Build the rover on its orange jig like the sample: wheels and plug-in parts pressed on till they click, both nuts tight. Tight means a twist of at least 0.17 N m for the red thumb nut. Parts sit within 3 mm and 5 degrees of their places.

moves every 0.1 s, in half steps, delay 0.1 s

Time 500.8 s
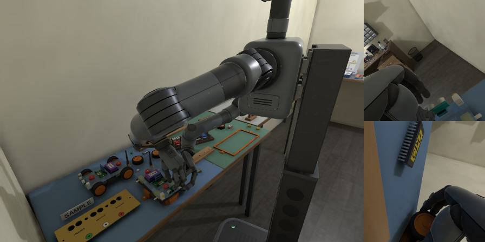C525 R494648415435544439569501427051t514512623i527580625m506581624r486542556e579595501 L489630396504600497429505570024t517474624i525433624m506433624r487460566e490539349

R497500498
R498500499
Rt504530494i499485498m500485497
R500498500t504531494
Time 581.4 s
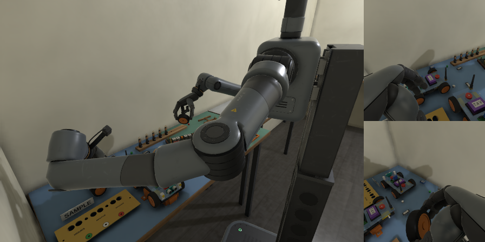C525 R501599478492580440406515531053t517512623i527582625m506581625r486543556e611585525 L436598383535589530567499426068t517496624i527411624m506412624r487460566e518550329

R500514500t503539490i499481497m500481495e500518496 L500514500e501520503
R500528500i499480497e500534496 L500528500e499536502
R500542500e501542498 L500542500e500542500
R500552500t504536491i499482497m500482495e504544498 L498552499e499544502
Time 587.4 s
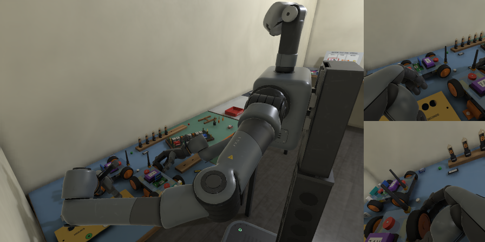C525 R471647440443544431430519569052t516512623i527581625m506580624r486543556e595624493 L436626384535589530567499425068t517496624i527411624m506412624r487460566e518578329

R499498497
hold
hold
hold
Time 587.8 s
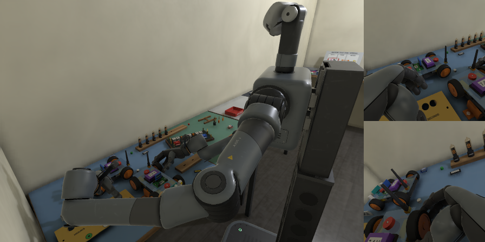C525 R470647440444545430429518568052t516512623i527581625m506580624r486543556e595624494 L436626383535589530567499425068t517496624i527411624m506412624r487460566e518578329

R498500499t502514499i500493500m500493499
Rt499500500i500499500m500499500
R500498500t500499500i500501500m500501500
R500500500t500499500i500502500m500502500
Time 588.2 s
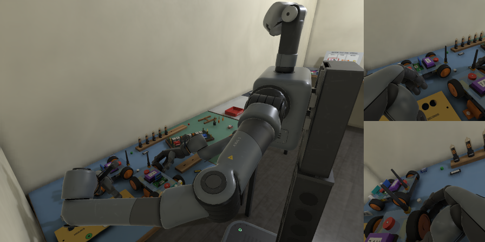C525 R470647441444545430429518568055t515510623i527582625m506581624r486543556e595624494 L436626383535589530567499426068t517496624i527411624m506412624r487460566e518578329

Rt501499500i500502500m500502500
R502500501t501498500i500503500m500503500
R511498512t501493500i501506500m500507500r500499504
R521498523501500498500t501495500i500505500m500505500r500497506
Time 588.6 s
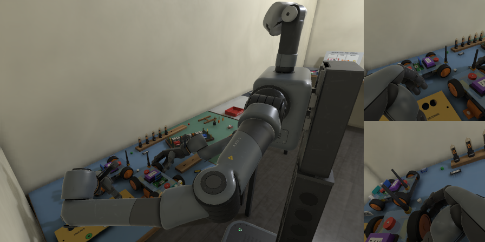C525 R470647441444545430429518568060t516508623i527585625m506584624r486543556e595624494 L436626383535589530567499426068t517496624i527411624m506412624r487460566e518578329

R531498519503500495500t501498500i500502500r500497507
R533496504506500494500r500499506e516498519
R535496486510500492500t500501500r500500504e507498511
R532496475512500489500r500501503
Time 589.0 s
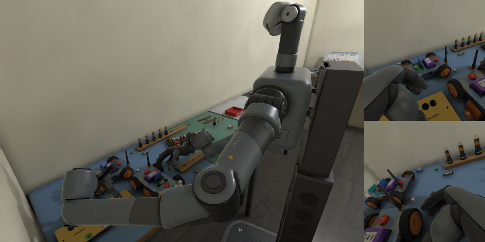C525 R477646443446549432430518569067t517504623i527588625m506588624r487540564e599624498 L436626383535589530567499426068t517496624i527411624m506412624r487460566e518578329

R526498474512500489500
R521498478510500492500r500500501
R512498489506500494500
R505498496
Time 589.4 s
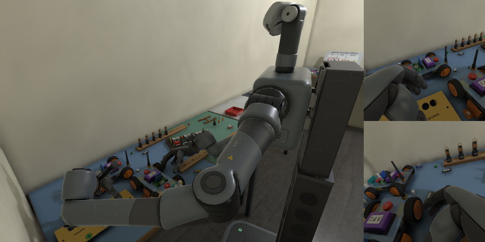C525 R482646438449558436431518570067t517505623i527588625m506588624r487540567e600624497 L436626383535589530567499426068t517496624i527411624m506412624r487460566e518578329

hold
hold
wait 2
R498504499
R496506495
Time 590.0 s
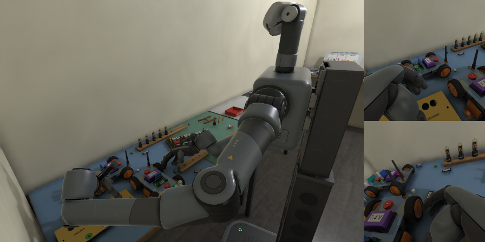C525 R482646438450558436431518570067t517505623i527588625m506588624r487540567e599624497 L436626383535589530567499425068t517496624i527411624m506412624r487460566e518578329

R492504490
R489502488
R489504488
R487504483
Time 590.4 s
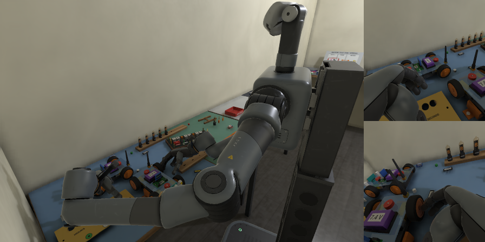C525 R481647437449558437432518571067t517505623i527587625m506588624r487540567e598624496 L437626384535589530567499425068t517496624i527411624m506412624r487460566e518578329

R485506479
R483508475i500502500 L496504495
R484506473
hold
